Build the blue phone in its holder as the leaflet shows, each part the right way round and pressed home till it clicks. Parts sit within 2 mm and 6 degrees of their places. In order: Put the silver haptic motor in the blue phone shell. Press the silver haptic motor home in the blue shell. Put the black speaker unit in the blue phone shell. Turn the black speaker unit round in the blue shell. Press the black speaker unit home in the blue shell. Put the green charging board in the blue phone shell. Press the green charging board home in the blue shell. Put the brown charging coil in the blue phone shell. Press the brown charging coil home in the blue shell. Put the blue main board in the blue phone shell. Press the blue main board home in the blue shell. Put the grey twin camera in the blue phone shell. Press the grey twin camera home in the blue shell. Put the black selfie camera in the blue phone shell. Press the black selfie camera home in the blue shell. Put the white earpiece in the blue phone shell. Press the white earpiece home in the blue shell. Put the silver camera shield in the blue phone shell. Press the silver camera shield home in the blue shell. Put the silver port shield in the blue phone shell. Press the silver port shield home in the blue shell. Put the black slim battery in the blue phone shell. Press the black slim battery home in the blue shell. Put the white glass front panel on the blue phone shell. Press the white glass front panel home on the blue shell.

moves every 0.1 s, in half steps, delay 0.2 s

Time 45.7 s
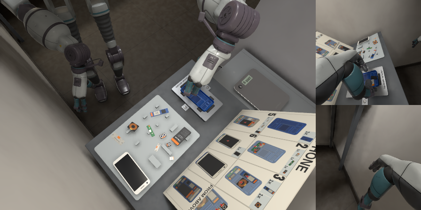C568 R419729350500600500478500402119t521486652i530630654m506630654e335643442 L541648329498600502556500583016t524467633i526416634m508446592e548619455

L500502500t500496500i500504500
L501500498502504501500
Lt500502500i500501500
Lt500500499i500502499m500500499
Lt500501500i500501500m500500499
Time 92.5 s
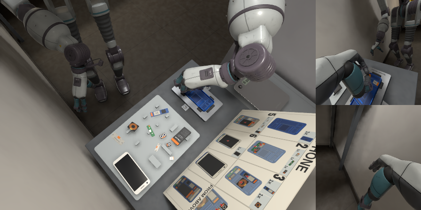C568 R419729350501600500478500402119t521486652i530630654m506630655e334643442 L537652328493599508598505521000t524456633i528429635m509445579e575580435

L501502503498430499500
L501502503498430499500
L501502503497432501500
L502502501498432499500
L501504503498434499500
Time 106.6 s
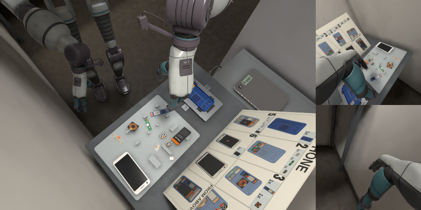C568 R419729350500600500478500402119t521486652i530630654m506630654e334643442 L515626313479597512470482594053t521492653i521392655m509446592e563599433

hold
hold
hold
hold
L512496491499512497500
L526490480496526495500
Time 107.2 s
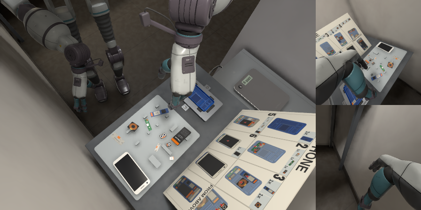C568 R419729350500600500478500402119t521486652i530630654m506630654e334643442 L515626313479597513470481593053t521492653i521392655m509446592e563599433

L540484468492540490500
L549480462488550488500
L556476457486558489500
L561474457483562490500
L559478460482558491500
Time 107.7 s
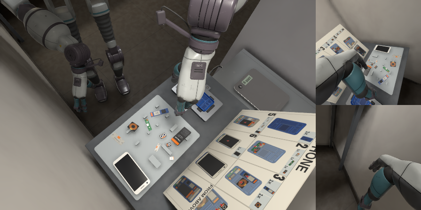C568 R419729350500600500478500402119t521486652i530630654m506630654e334643442 L525622305491599511504489599053t521492653i521392655m509446592e567593430

L552480464484552492500
L541484471487540495500
L528488480492528498500
L513494489496514500500
hold
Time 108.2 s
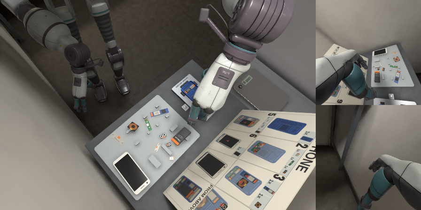C568 R419729350500600500478500402119t521486652i530630654m506630655e334643442 L537617296500600501542499591053t521492653i521392655m509446592e569588426

hold
L502502501500500500500
hold
hold
hold
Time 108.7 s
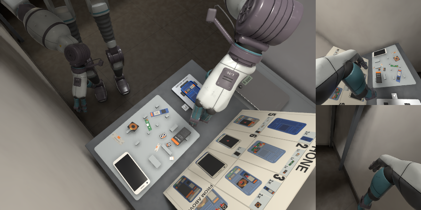C568 R419729350500600500478500402119t521486652i530630654m506630654e334643442 L537617296500600500545500590053t521492653i521392655m509446592e569588426

L480516498500510500500t500498500i500502500
L460536497500520500500t500495499i500505497
L434564493501532503500t501492494i501509491e479524476
L423574489501540503500t502490486i502509486
L409586488501546503500t503490482i503509485
L405590487501548503500t501493487i502508490
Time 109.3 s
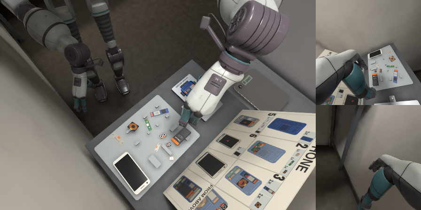C568 R419729350500600500478500402119t521486652i530630654m506630654e334643442 L528626295499600500558500581041t522485650i522401648m509446592e565592422

L409588488501546503500t501493493i502509495
L420578489502542501500t500491498i502510499
L439560494502532501500t500491499i501510500
L456542495502522501500i500505500
L479520497502512501500t500495500i500505500
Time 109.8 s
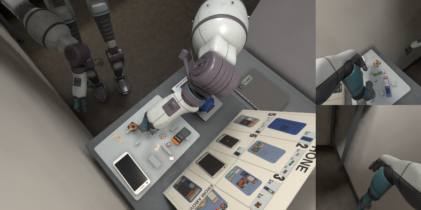C568 R419729350500600500478500402119t521486652i530630654m506630654e335643442 L507647292498600502585500553019t524471633i526416635m509446592e553601410

L491506499t500493500i501504500
L502500501500500500500t500503500i500502500
Lt500501499i501505499m500500498
Lt500501500i500501500m500500501
Lt500497500m500500501
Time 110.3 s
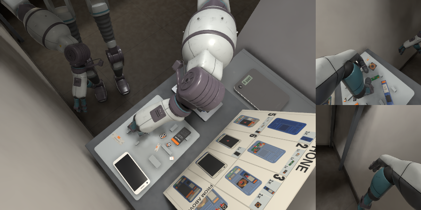C568 R419729350500600500478500402119t521486652i530630654m506630654e334643442 L502651292498600503589500546010t524465633i526423635m509446592e551602408

Lt500496500
L498508503502498501500t500499500i500501500
L495520509505498503500t500498499i500503499m500500498
L494532510507498504500t500498500i500499500m500499500
L495534509505498503500m500500501
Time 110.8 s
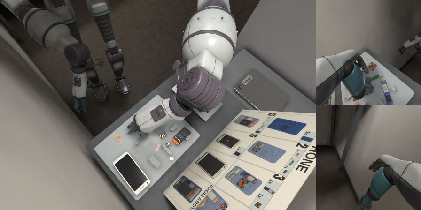C568 R419729350500600500478500402119t521486652i530630654m506630654e334643442 L502652292498600504588500547006t524462633i527425635m509446593e551603408

L496530507503498502500m500500501
L498524503502500501500
L499518502
L500514500
L500510500
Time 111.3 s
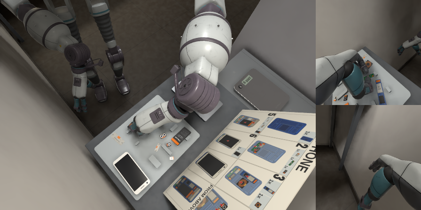C568 R419729350500600500478500402119t521486652i530630654m506630655e334643442 L501659294495600507588501548005t524460633i527423635m509446593e549605409

L500508500
hold
Li500501501
Li500500501
Lt500497500i500502500m500500499
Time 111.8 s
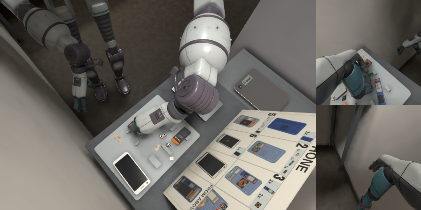C568 R419729350500600500478500402119t521486652i530630654m506630654e334643442 L501660294495600507588501548005t524460633i527423635m509446593e549606409

L500506500t500495498i500504498m500501496
L500504500t500494498i500505498
Li501504499m500500496
Li500503500m500500496
Lt500498500m500500496
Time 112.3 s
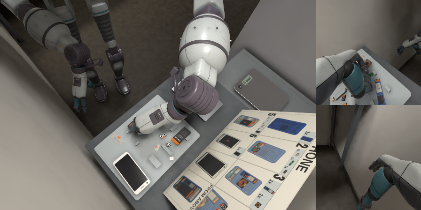C568 R419729350500600500478500402119t521486652i530630654m506630654e334643442 L501660294495600507588501548000t524456631i527427633m509447589e549606409

Lt500497500m500500496
Li500504499m500500496
Li501504499m500500496
Lt501496499m500500496
Lm500499497
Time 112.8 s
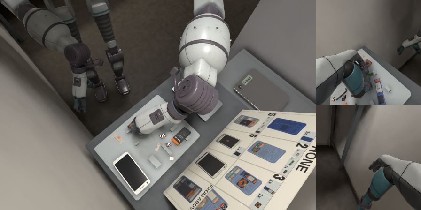C568 R419729350500600500478500402119t521486652i530630654m506630655e334643442 L501660294495600507588501548000t524455632i527427634m509446583e549606409

Li500505499
Lm500498499
L500502500
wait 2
L502498501
L502492501
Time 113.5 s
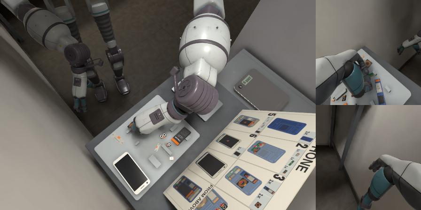C568 R419729350500600500478500402119t521486652i530630654m506630654e334643442 L501660294495600507588501548000t524455633i527428635m509444579e549606409

L503478502500502500500t500494498i501505498
L508466507500508500500
L526464527500526500500
L545472550500546500500
L562486567502560501500
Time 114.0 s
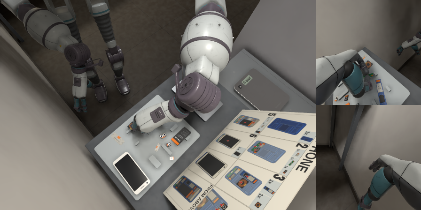C568 R419729350500600500478500402119t521486652i530630654m506630654e334643442 L502655295496600507590501544000t524455633i527428635m509444579e551603409

L568496573502568501500
L571500575503570502500e525466501
L570500577503572499500
L572500578503572499500
L569502579504570500500
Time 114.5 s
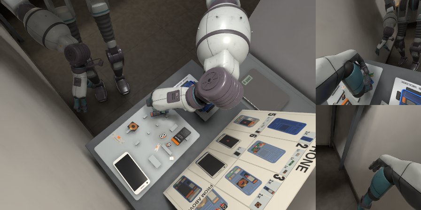C568 R419729350500600500478500402119t521486652i530630654m506630655e334643442 L518652312500600507600501492000t524455633i527428635m509444579e558596411

L565502571504566500500e531456507
L557502564504560498500e539438505
L546500548504546498500e537436504
L532502536503532499500e527452502
L516504519503518499500e514474499
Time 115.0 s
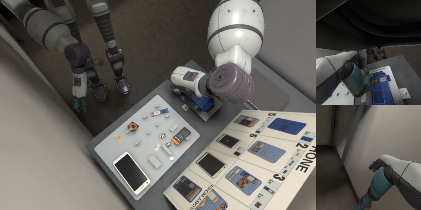C568 R419729350500600500478500402119t521486652i530630654m506630654e334643442 L534652330505600506580500440000t524455633i527428635m509444579e566584414

L507500509
hold
L500500500
hold
hold
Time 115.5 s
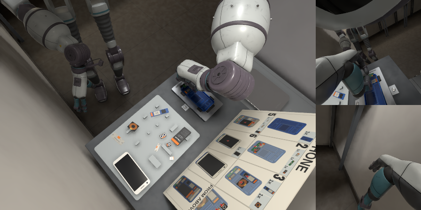C568 R419729350500600500478500402119t521486652i530630654m506630654e334643442 L537653333506600507573500432000t524455633i527428635m509444579e568581414

hold
L500506500502498501500
L501512498
L501516498
L503514499499500502500
L502512501
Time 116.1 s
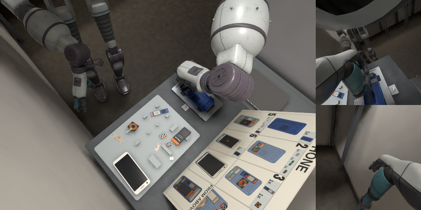C568 R419729350500600500478500402119t521486652i530630654m506630655e334643442 L537655333505600508574501433000t524455633i527428635m509444579e568582413

L500508500
hold
hold
hold
Lt501497499i501503499
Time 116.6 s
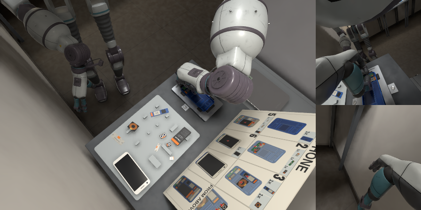C568 R419729350500600500478500402119t521486652i530630654m506630654e334643442 L537656333505600507574501433000t524455633i527428635m509444579e567583413

L499498502t501500500i500501500
L499492502t500501500i500499500
L500486500
L501478498t500502500i500498500
L503472499t500505500i499495500m500501506
L508468495497500498500t500508500i499492500m500502509
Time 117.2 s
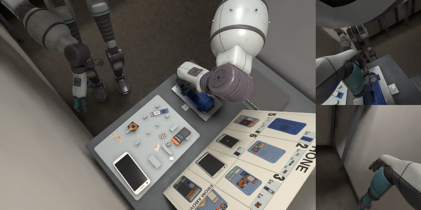C568 R419729350500600500478500402119t521486652i530630654m506630654e334643442 L537654333505600507574501433000t524456633i527427636m509444579e568582414

L514468488492500498500t500510501i499490500m500502509
L521476477486500496500t500511501i499490499m500500507
L525486473483502497500t500511501i498490500m500500505
L528494473484502495500t500511502i498490503
L527496474486500496500t497511508i497490509m500500502
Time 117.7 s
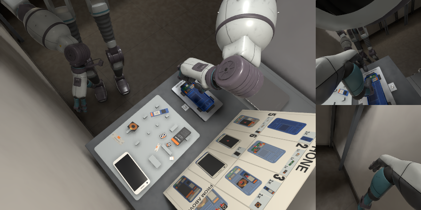C568 R419729350500600500478500402119t521486652i530630654m506630654e334643442 L541647329507600500574495433018t524469634i526414635m509446590e570579415

L522498478t496510513i497490513
L516498484496500500500t498509514i498493514
L509498489t502509510i499490510
Lt502506505
Li500496501
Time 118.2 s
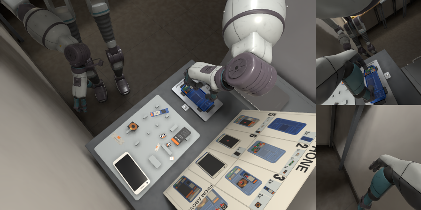C568 R419729350500600500478500402119t521486652i530630654m506630655e334643442 L546647324508599492573489433044t521486650i521398652m509446593e570578414

Lt499502501
Lt499502500
Lt499502500
hold
L500506500
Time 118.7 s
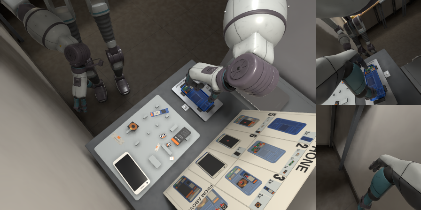C568 R419729350500600500478500402119t521486652i530630654m506630655e334643442 L546646323508599492573488433052t522492653i521392654m509446593e570578414

L502514501e500496500
L502518501
L502514501
L500514500
L500512500498500499500
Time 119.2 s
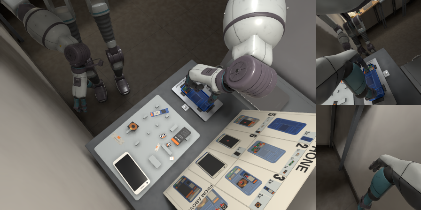C568 R419729350500600500478500402119t521486652i530630654m506630654e334643442 L547649323508599492573488433053t521492653i521392654m509446593e570578414

L501512498
L501516498
L501522498
L503526499499500497500
L503524499
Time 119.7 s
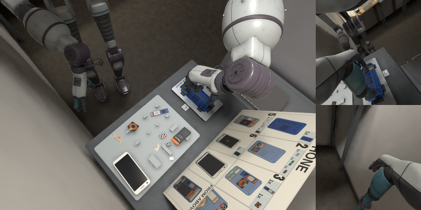C568 R419729350500600500478500402119t521486652i530630654m506630654e334643442 L547651324508599492573489433053t521492653i521391654m509446593e569578413

hold
hold
Li501500501
hold
L503518499
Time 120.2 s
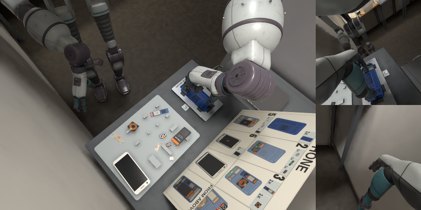C568 R419729350500600500478500402119t521486652i530630654m506630655e334643442 L546651324506600494573491432053t521492653i521392654m509446593e569579412

L502502497i501500501
L497482493
L474468470495500492500
L446458447498500492500
L417474425502500489500
L403490412504498489500i499500499e446502400
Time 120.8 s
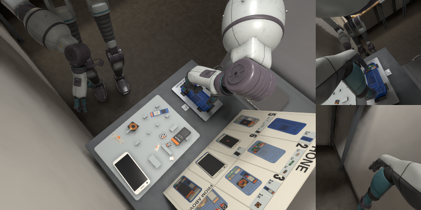C568 R419729350500600500478500402119t521486652i530630654m506630655e335643442 L542646318510599493573488433053t522492653i522392655m509446593e567578408

L398498406504500489500
L400496405504500489500
L401496408503500490500
L402496411503498490500
L408498417503500490500e411488407
